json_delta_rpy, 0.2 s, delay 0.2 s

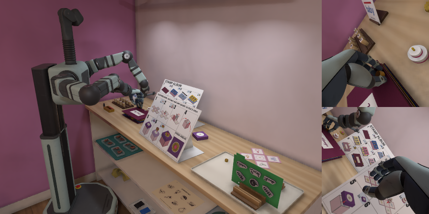R 440 -42 237, 22 26 -94, 61 72 34, 25, tips 13 21 104, 18 58 105, 3 58 105, -10 58 102. L 433 389 49, 0 0 -100, 57 -82 0, 12, tips 13 -27 106, 19 -51 105, 0 -51 106, -8 -34 56. Base. Camera 547 -1397 690, 3 94 -34, 100 -3 0

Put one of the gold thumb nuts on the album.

{"right": {"position": {"x": -0.1, "y": -0.3, "z": 0.0}}, "left": {"position": {"x": -0.6, "y": -1.3, "z": 0.5}, "rotation": {"roll": -0.1, "pitch": 0.1, "yaw": -20.8}, "grip": 0.12}}
